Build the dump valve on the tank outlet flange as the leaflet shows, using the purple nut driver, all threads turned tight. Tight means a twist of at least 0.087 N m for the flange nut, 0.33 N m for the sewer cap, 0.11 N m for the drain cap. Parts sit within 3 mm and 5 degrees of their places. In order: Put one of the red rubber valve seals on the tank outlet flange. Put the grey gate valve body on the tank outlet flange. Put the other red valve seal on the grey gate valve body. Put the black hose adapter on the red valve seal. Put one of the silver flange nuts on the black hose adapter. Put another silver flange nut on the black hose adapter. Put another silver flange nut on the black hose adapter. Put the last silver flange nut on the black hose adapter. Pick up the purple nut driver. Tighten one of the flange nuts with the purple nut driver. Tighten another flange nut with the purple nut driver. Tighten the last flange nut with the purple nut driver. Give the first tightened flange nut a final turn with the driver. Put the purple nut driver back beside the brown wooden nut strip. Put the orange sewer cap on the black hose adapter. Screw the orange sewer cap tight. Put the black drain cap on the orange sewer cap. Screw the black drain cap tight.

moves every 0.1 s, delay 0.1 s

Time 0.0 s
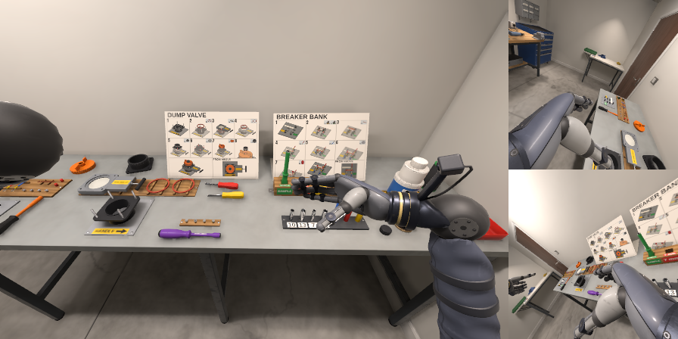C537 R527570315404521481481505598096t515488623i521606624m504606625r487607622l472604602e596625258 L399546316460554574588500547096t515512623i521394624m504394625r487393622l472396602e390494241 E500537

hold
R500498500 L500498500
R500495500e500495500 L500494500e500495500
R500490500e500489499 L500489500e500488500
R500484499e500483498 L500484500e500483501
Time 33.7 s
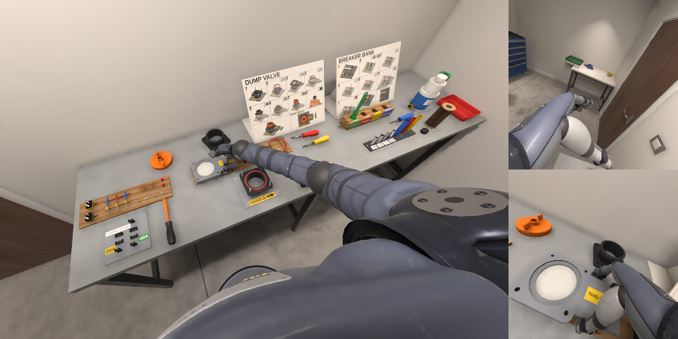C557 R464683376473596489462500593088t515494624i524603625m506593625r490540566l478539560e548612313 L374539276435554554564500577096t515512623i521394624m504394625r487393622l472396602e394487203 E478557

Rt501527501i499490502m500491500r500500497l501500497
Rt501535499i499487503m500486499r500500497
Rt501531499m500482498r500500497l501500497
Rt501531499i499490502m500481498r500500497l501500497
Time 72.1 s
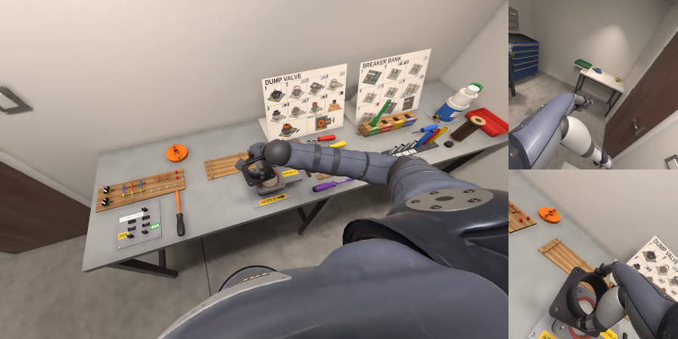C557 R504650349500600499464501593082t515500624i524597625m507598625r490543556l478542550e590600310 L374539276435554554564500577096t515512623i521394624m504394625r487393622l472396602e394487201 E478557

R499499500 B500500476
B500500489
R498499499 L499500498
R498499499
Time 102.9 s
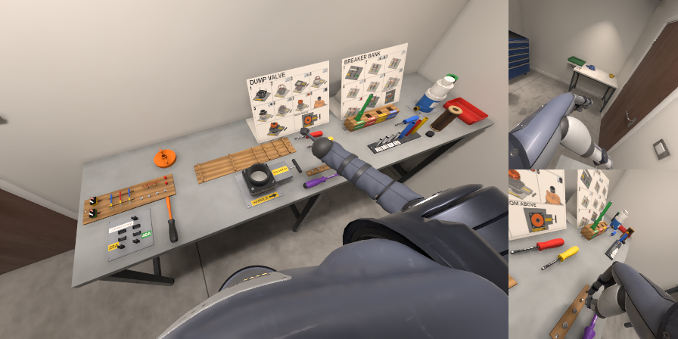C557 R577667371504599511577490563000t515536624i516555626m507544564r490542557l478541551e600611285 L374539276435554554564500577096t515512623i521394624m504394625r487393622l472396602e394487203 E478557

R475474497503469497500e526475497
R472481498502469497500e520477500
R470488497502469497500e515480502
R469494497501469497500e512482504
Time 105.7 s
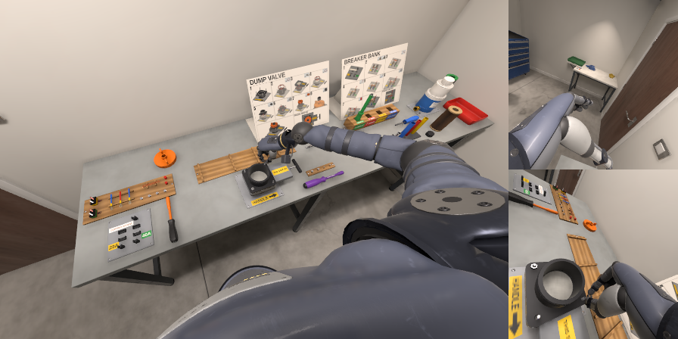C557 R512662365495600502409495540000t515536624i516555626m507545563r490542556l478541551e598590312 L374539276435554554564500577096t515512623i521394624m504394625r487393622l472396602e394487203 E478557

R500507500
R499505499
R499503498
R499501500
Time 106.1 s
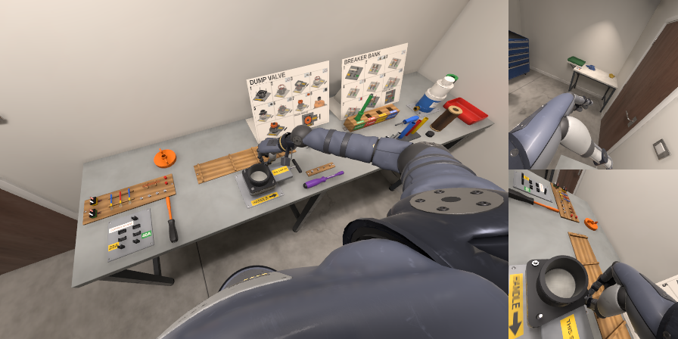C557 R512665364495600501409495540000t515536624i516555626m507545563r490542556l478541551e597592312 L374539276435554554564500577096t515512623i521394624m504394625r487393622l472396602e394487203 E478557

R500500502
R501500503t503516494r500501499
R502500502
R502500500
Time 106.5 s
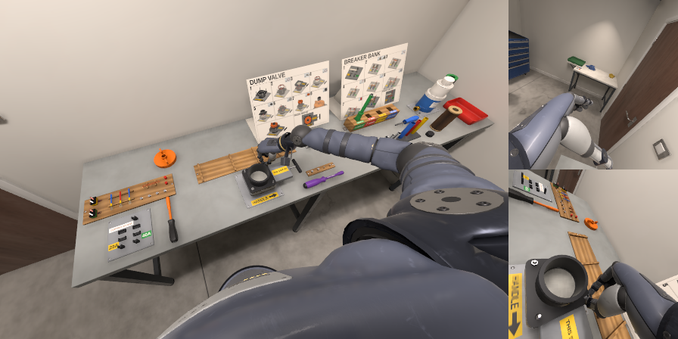C557 R512666365495600501409495540000t515536624i516555626m507545563r490543556l478541551e597592312 L374539276435554554564500577096t515512623i521394624m504394625r487393622l472396602e394487203 E478557

R501500498
R500501497
R499501498
R498501500
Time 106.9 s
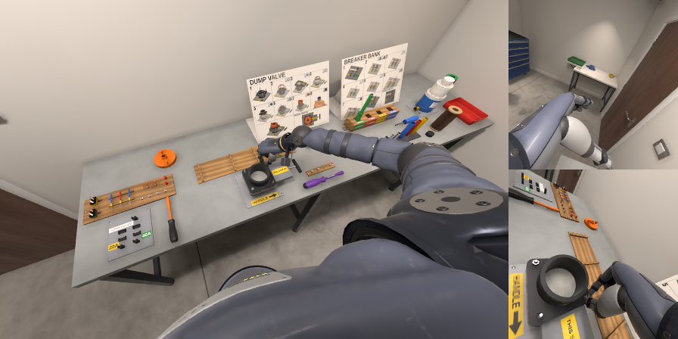C557 R512666364495600502409495540000t515536624i516555626m507545563r490543556l478541551e597592312 L374539276435554554564500577096t515512623i521394624m504394625r487393622l472396602e394487203 E478557

R498501502
R501501503
hold
R502500500
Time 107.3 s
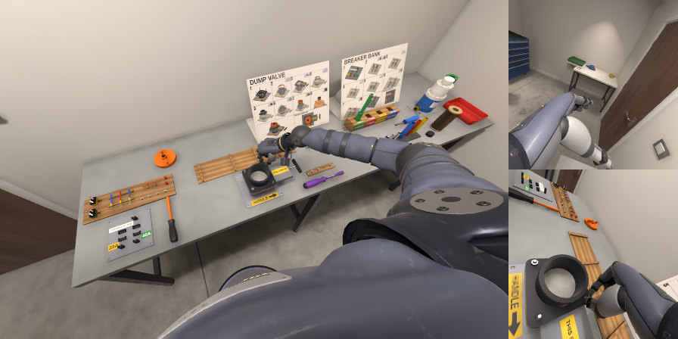C557 R512666365495600501409495540000t516536624i516555626m507545563r490543556l478541551e597592312 L374539276435554554564500577096t515512623i521394624m504394625r487393622l472396602e394487203 E478557

R502500498
R500500498
R499501498
R500501499
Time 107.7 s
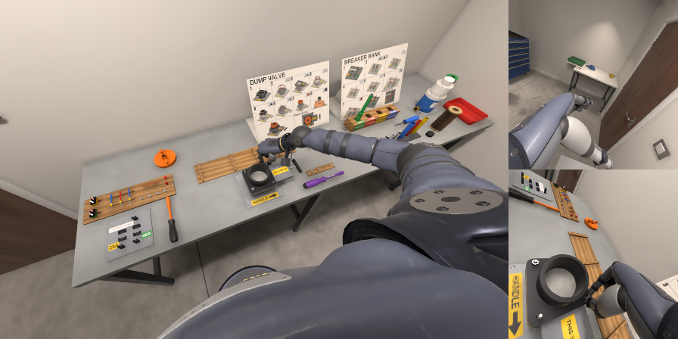C557 R512666365495600502409495540000t516536624i516556626m507545563r490543556l478541551e597592312 L374539276435554554564500577096t515512623i521394624m504394625r487393622l472396602e394487203 E478557

R500501501
R500502501
R500503500
Rt501515494
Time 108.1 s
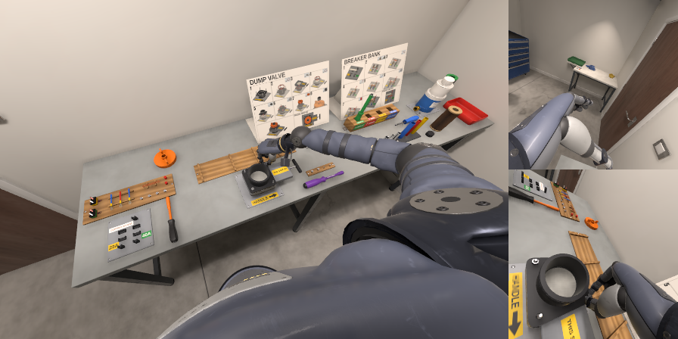C557 R512667365495600501409495540000t516536624i516556626m507545563r490543556l478541551e597592312 L374539276435554554564500577096t515512623i521394624m504394625r487393622l472396602e394487203 E478557

hold
hold
Rt501508498i502491497
Rt501500500i500500501
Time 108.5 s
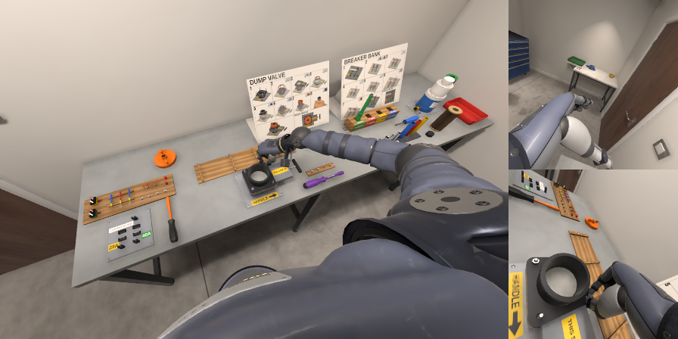C557 R512667365495600501409495540000t515536624i516556626m507545563r490543556l478541551e597593312 L374539276435554554564500577096t515512623i521394624m504394625r487393622l472396602e394487203 E478557

Rt501499500i500501500
Rt500497500i499502499
Rt500496500i499504499
Rt500495500i499509498m500499503r500499502l500499502
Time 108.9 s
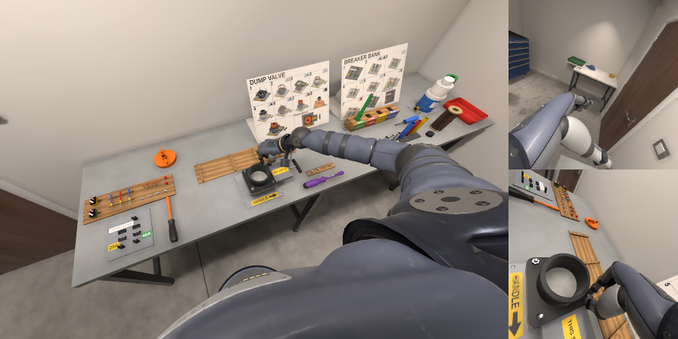C557 R512667365495600501409495540001t516534624i516557627m507545563r490543556l478541551e597593312 L374539276435554554564500577096t515512623i521394624m504394625r487393622l472396602e394487203 E478557

R501500500t500497500m500499506r501497503l500499504
Rt500499500i500504499m500499504r500498506l500499503
Rm500498504r500499504l501499505
Rm500499504
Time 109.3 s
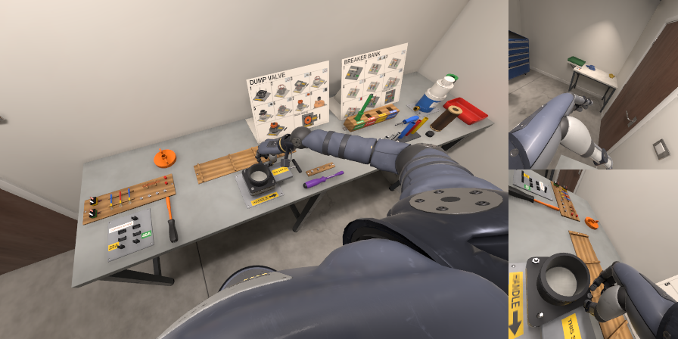C557 R512667365495600501409495540009t516530624i515565625m507543568r490540561l478540555e597593312 L374539276435554554564500577096t515512623i521394624m504394625r487393622l472396602e394487203 E478557

Rm500499503r500500502l501499504
Rm500500502r500500502l500500502
R500494500m499501502r500500502
R500484500501501501500r500500502
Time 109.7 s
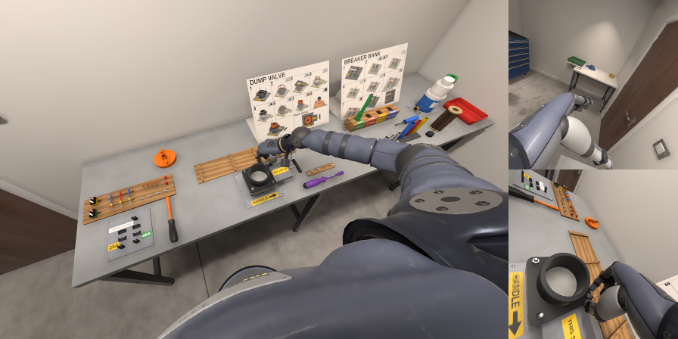C557 R512667365495600501409495540008t516530624i516564625m507542572r490540563l479539559e597593312 L374539276435554554564500577096t515512623i521394624m504394625r487393622l472396602e394487203 E478557

R507477500505508501500r500500502
R518476499509518503500m500501501e527495478
R528480498511525504500r500500501e529505464
R533488499510528505500e524513458
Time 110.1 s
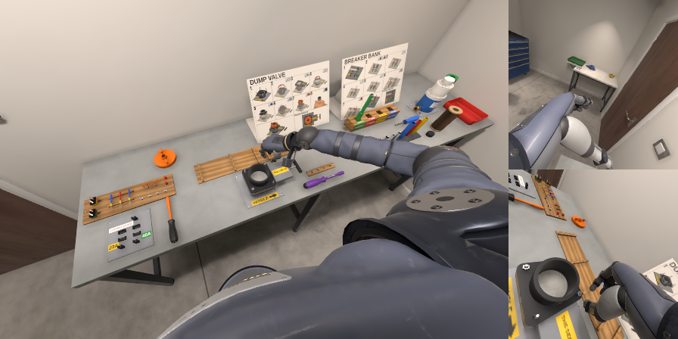C557 R517658365493599511417488555008t516530624i516564625m506543573r490540566l478539559e604590307 L374539276435554554564500577096t515512623i521394624m504394625r487393622l472396602e394487202 E478557

R535495500509530506500m500500501
R533499501508531506500
R531501502506532506500
R531502502505533507500
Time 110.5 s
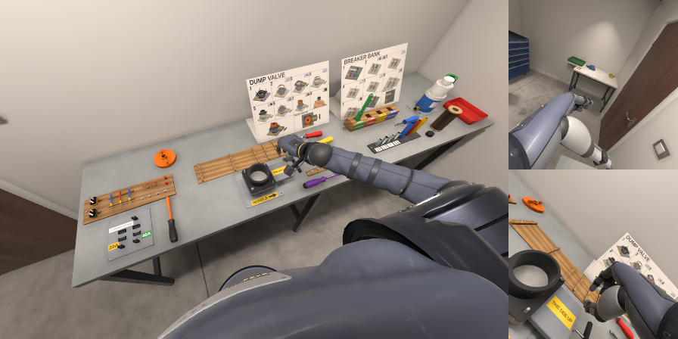C557 R529655366493597525444475579008t516530624i516564625m506543574r490540566l478539559e610597290 L374539276435554554564500577096t515512623i521394624m504394625r487393622l472396602e394487203 E478557

R531502501503533507500
R531502501502532507500
R530502501501532507500e479527472
R529502501499532507500
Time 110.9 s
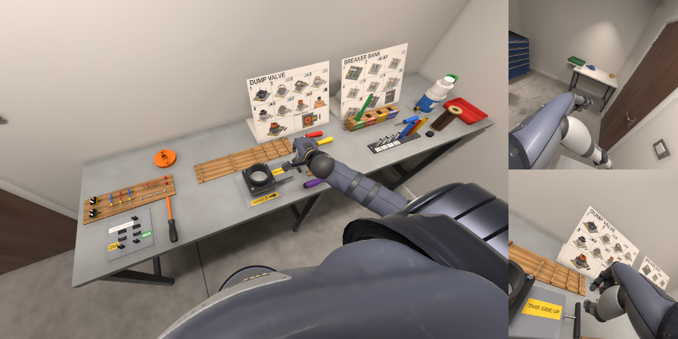C557 R542655367496594533489467594008t516530624i516564625m506543574r490540566l478539559e606610273 L374539276435554554564500577096t515512623i521394624m504394625r487393622l472396602e394487203 E478557

R529502502498533507500
R529502502496533507500
R529504502495532507500
R529507502494532506500e472516505
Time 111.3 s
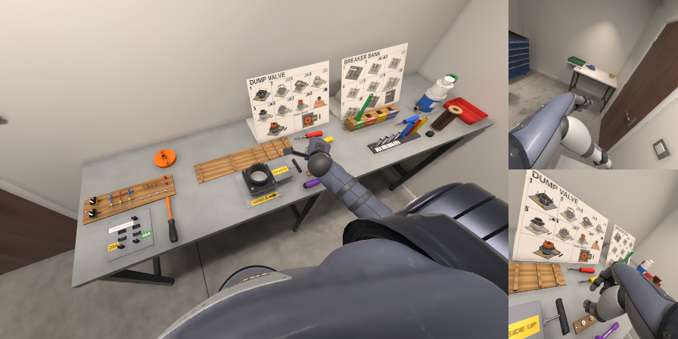C557 R557655367501595531542472586008t516530624i516564625m506543574r490540566l478539559e596619266 L374539276435554554564500577096t515512623i521394624m504394625r487393622l472396602e394487203 E478557

R528513502492532505500e471514512
R527519503491531505500e469513517
R524527503489530504500e468511521
R522532504487529503500e468507527
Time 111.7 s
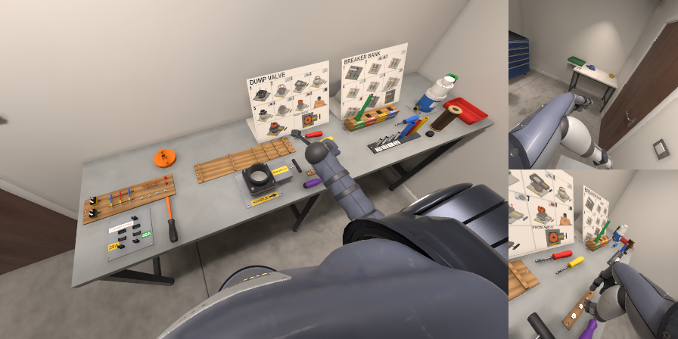C557 R569661368504598519578484561008t516530624i516564625m506543574r490540566l478539559e584625270 L374539276435554554564500577096t515512623i521394624m504394625r487393622l472396602e394487203 E478557

R516532503488524502500e473503526
R507528501491515502500
R502519499495507501500
R500508499
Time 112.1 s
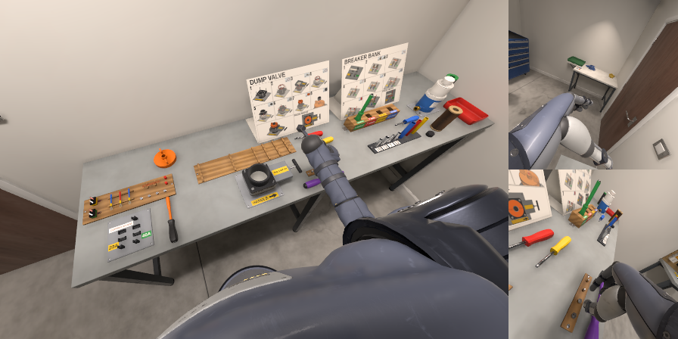C557 R575674368504600503593495537008t516530624i516564625m506543574r490540566l478539559e573627279 L374539276435554554564500577096t515512623i521394624m504394625r487393622l472396602e394487202 E478557

hold
hold
hold
R500501500
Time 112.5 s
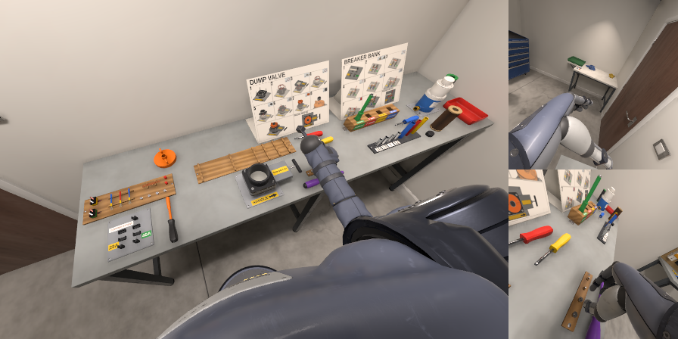C557 R574675368504600503593495536008t516530624i516564625m506543574r490540566l478539559e572627280 L374539276435554554564500577096t515512623i521394624m504394625r487393622l472396602e394487203 E478557

hold
R500504500
R500511500
R500517501499500499500
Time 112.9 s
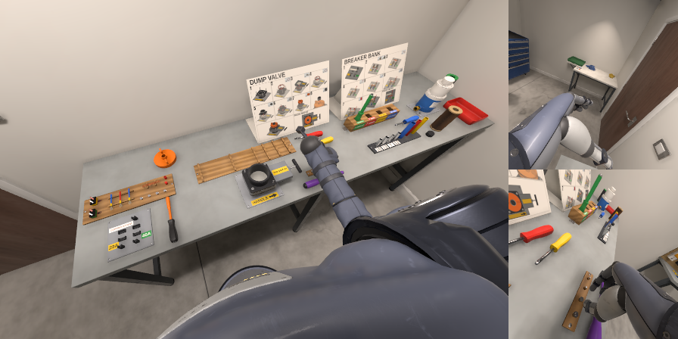C557 R574676368504600503593495536008t516530624i516564625m506543574r490540566l478539559e572627280 L374539276435554554564500577096t515512623i521394624m504394625r487393622l472396602e394487203 E478557

R500518501
R500516501
R500514500
R500509499
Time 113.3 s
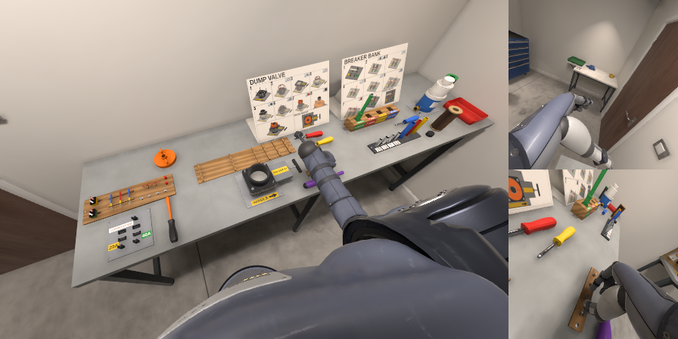C557 R574683369505600501593494536008t516530624i516564625m506543574r490540566l478539559e570627281 L374539276435554554564500577096t515512623i521394624m504394625r487393622l472396602e394487202 E478557

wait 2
R501502500t499500501
hold
Rt500503500i500497500
Rt500505500
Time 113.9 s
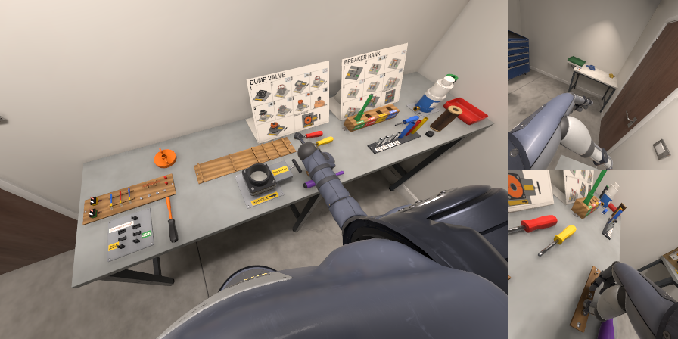C557 R575684369505600502593495536008t515531624i516564625m506543574r490540566l478539559e570627281 L374539276435554554564500577096t515512623i521394624m504394625r487393622l472396602e394487203 E478557

Rt500505500i500497501
Rt500506500i500496501
Rt500506499i500495500
Rt500507499i501493499
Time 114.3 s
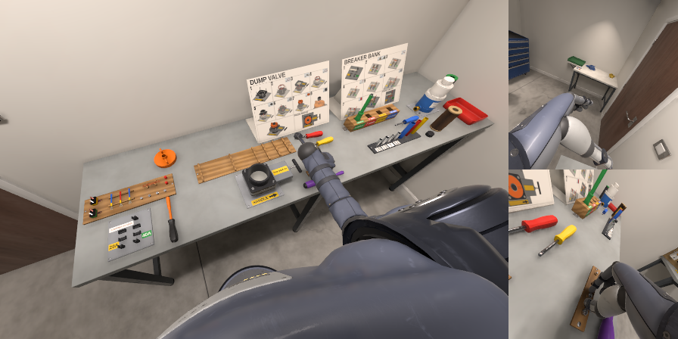C557 R574684369505600502593495536004t515533625i516561626m506543574r490540566l478539559e570627281 L374539276435554554564500577096t515512623i521394624m504394625r487393622l472396602e394487203 E478557

Rt500504500i501497500
Rt500507498i501493498m500500499
Rt501513495i502487495m500500497r500500497l501500498
Rt502517493i503483493
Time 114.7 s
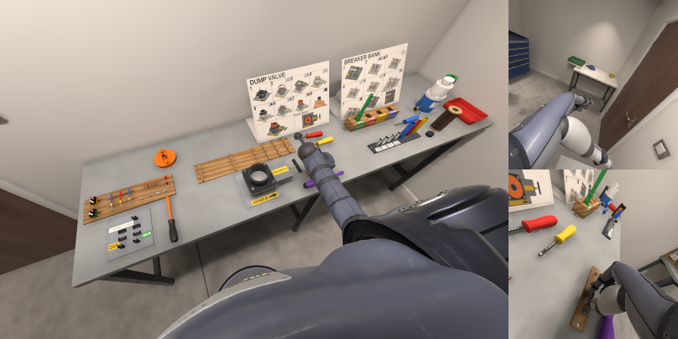C557 R574684369505600502593495536000t515536625i516558626m506543574r490540566l478539559e570627281 L374539276435554554564500577096t515512623i521394624m504394625r487393622l472396602e394487203 E478557

Rm500500497r500500497l501500497
Ri502485494m500500497r500500497
Rm500500497r500500497l500500498
Rm500500497r500500497l500500498
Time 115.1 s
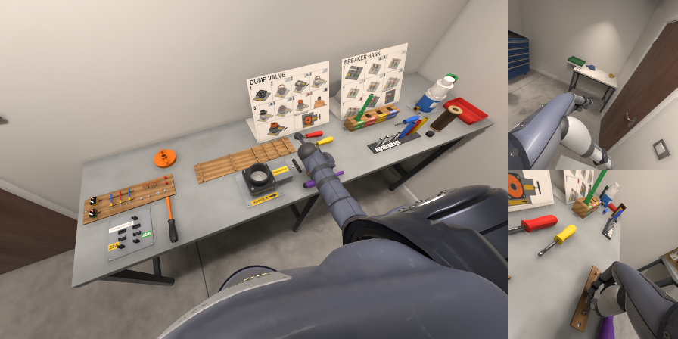C557 R574685369505600502593495536000t515537624i518556626m506544571r490540563l479540557e570627281 L374539276435554554564500577096t515512623i521394624m504394625r487393622l472396602e394487203 E478557

hold
R501496499500499500500m500500497r500501497l500501498
R500485499501499500500
R496471498503496500500m500500497l500501498
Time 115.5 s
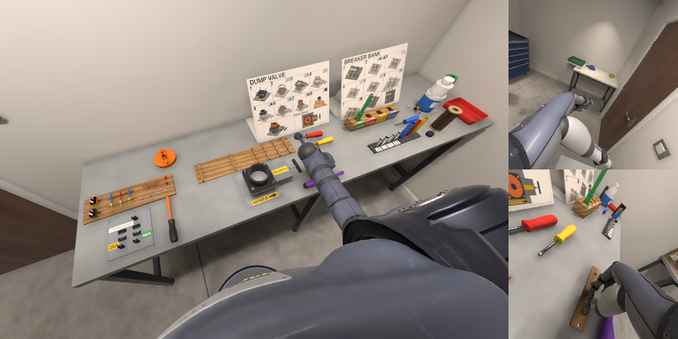C557 R574684369505600502593495536000t515537624i516556626m506544567r490540559l479540554e570627280 L374539276435554554564500577096t515512623i521394624m504394625r487393622l472396602e394487203 E478557

R490459494506491500500r500501498l500501498
R483453490507487500500e519499481
R477453487506485500500m500501498r499501499l500501499e519497483
R469462484504483499500e514498484
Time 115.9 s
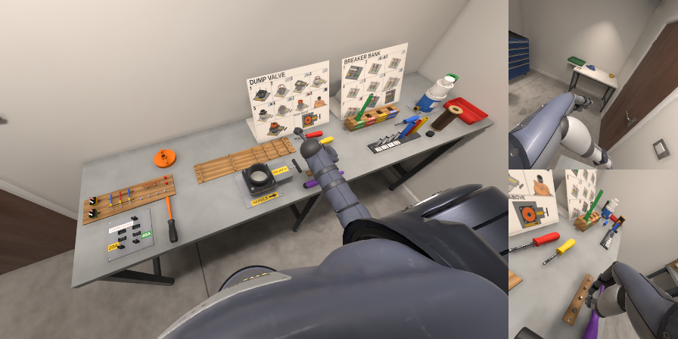C557 R571671367505600508589492544000t515537624i516556626m506544564r490541557l478541552e575627274 L374539276435554554564500577096t515512623i521394624m504394625r487393622l472396602e394487202 E478557

R460475481503481499500e508500484
R454487479501480500500r500502500e504501486
R451495477499480500500e500501489
R450499477497480499500e497502493
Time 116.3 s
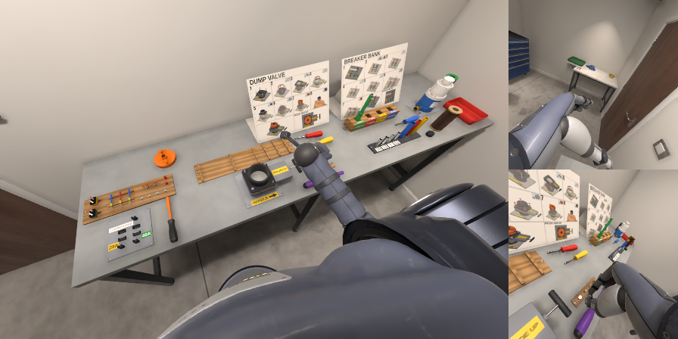C557 R554656359502599515572488568000t515537624i516556626m506545563r490542556l478542551e579627268 L374539276435554554564500577096t515512623i521394624m504394625r487393622l472396602e394487203 E478557

R451500477496481498500e493503498
R451500478495483498500e488504502
R451500478494485498500e482505504
R459503482495489498500e482505504
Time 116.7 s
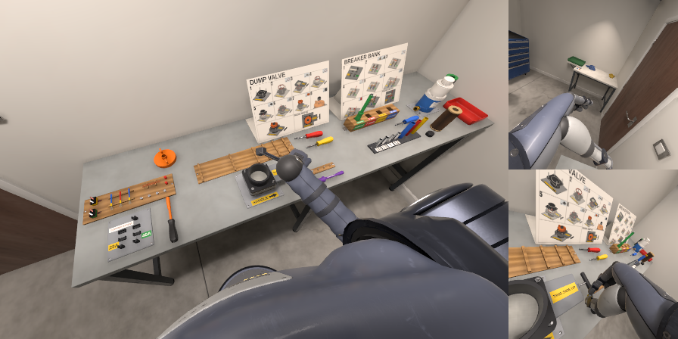C557 R533656349501599511551490586000t515537624i516556626m506545563r490543556l478542551e576628267 L374539276435554554564500577096t515512623i521394624m504394625r487393622l472396602e394487203 E478557

R474508489496493499500
R488510495
R497506498499499500500
hold
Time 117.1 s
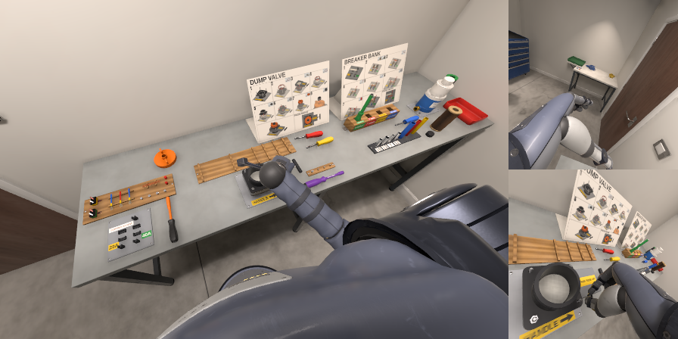C557 R521659344502600505540494591000t515537624i516556626m506545563r490543556l478542551e571630268 L374539276435554554564500577096t515512623i521394624m504394625r487393622l472396602e394487203 E478557

R501500500
hold
hold
R499504500
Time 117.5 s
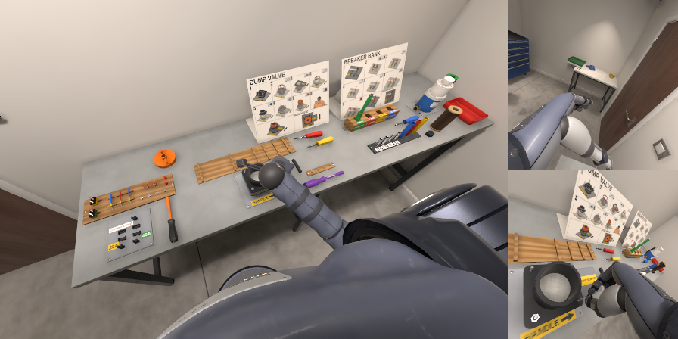C557 R520659344502600505540495591000t515537624i516556626m506545563r490543556l478542551e570630267 L374539276435554554564500577096t515512623i521394624m504394625r487393622l472396602e394487203 E478557

R499508500
R500511499t503516494
R500511499
R500509500
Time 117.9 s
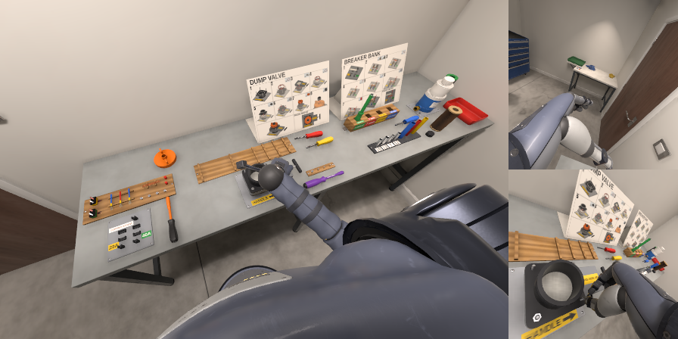C557 R520662344502600505540495591000t515537624i516556626m506545563r490543556l478542551e570630267 L374539276435554554564500577096t515512623i521394624m504394625r487393622l472396602e394487203 E478557

R500507500
R499505500
R498503501
R500501501
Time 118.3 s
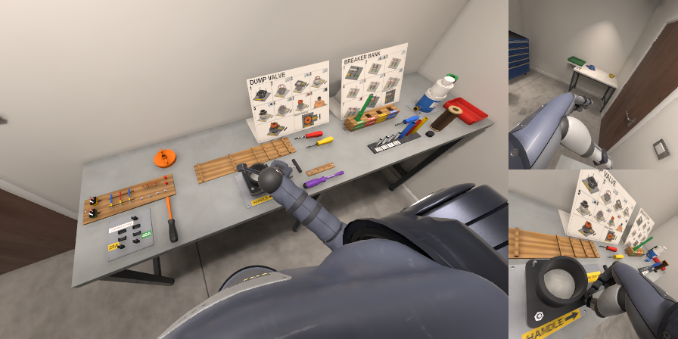C557 R520665344502600505540495591000t516537624i516556626m506545563r490543556l478542551e570630266 L374539276435554554564500577096t515512623i521394624m504394625r487393622l472396602e394487203 E478557

R502500500
R503501499
R502501498
R500500498
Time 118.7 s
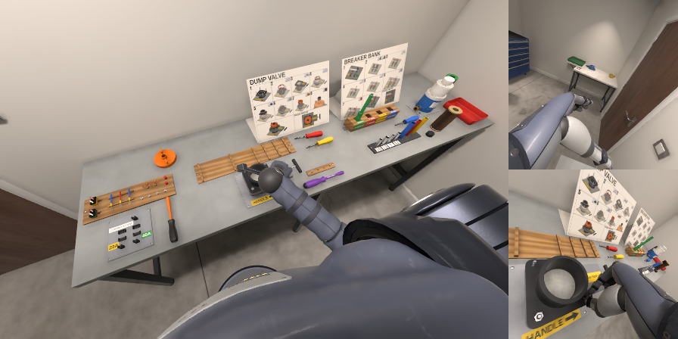C557 R520666344502600505540495591000t516537624i516556626m506545563r490543556l478542551e570630266 L374539276435554554564500577096t515512623i521394624m504394625r487393622l472396602e394487203 E478557

R498500499
R497500501
R498501502
R500501502
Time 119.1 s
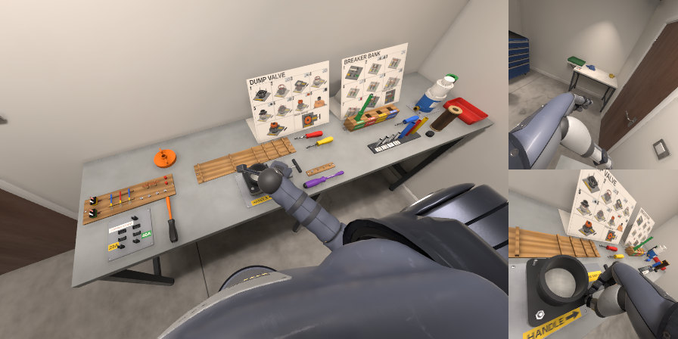C557 R520666343502600505540495591000t516537624i516557626m506545563r490543556l478542551e570630266 L374539276435554554564500577096t515512623i521394624m504394625r487393622l472396602e394487203 E478557

R502500501
R503500499
R503500498
R500500499
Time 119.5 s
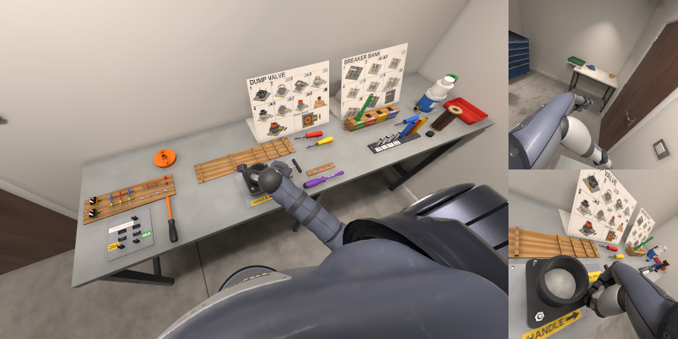C557 R520666344502600505540495591000t516537624i516556626m506545563r490543556l478542551e570630266 L374539276435554554564500577096t515512623i521394624m504394625r487393622l472396602e394487203 E478557

R498500500
R498501501
R498501501
R500501500
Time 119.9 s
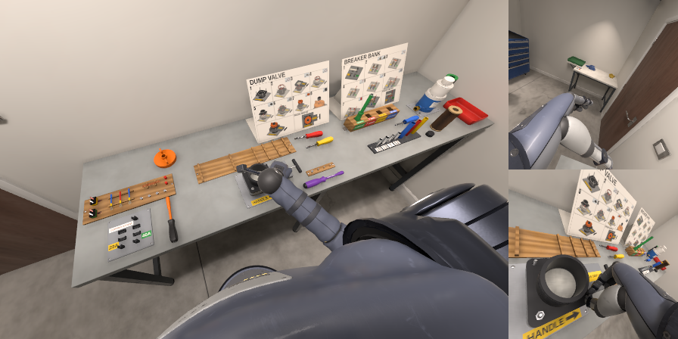C557 R520666344502600505540495591000t517537624i516557626m506545563r490543556l478542551e570630266 L374539276435554554564500577096t515512623i521394624m504394625r487393622l472396602e394487203 E478557

R501501499
R501502500
R501503500t501515495
hold
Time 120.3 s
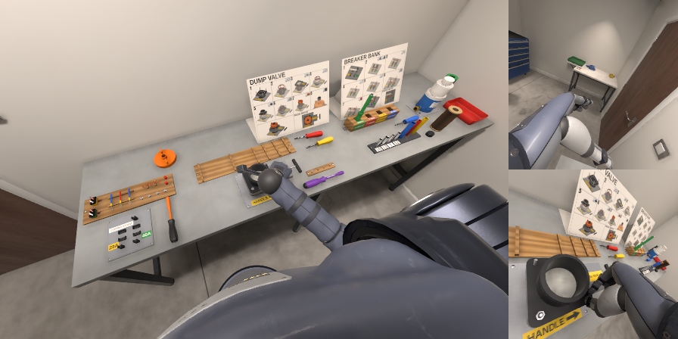C557 R520667344502600505540495591000t517537624i516557626m506545563r490543556l478542551e570630265 L374539276435554554564500577096t515512623i521394624m504394625r487393622l472396602e394487203 E478557

hold
hold
R500500500t500508497i501492497
Rt501500500i500500501
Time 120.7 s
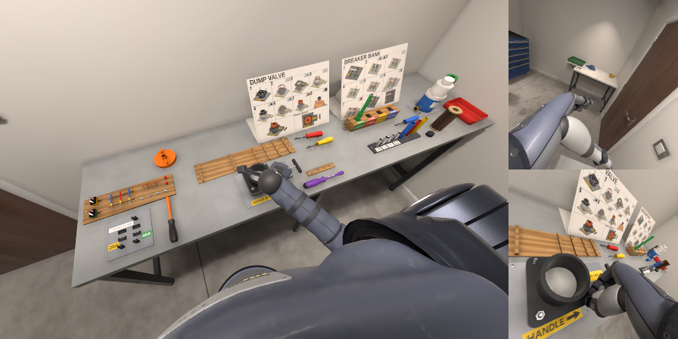C557 R520667344502600505540495591000t516537624i516556626m506545563r490543556l478542551e570630265 L374539276435554554564500577096t515512623i521394624m504394625r487393622l472396602e394487203 E478557

Rt500499500i500501500
Rt500497500i500502500
Rt500497500i500503499
Rt499495500i499506500m500500502r500499502l500499501
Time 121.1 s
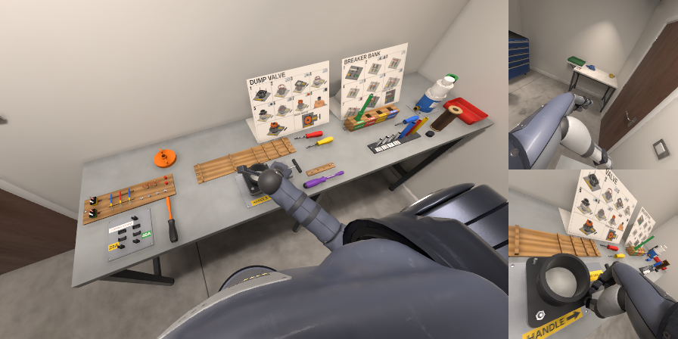C557 R520667344502600505540495591002t517534625i516558626m506545562r490543556l478542551e570630265 L374539276435554554564500577096t515512623i521394624m504394625r487393622l472396602e394487203 E478557

Rt499497500i499504500m500499507r500498506l501498505
Rm500499505r500499504l500499503
Rm500498505r500497504l501498503
Rt499500500m500498504r500498504l501498503
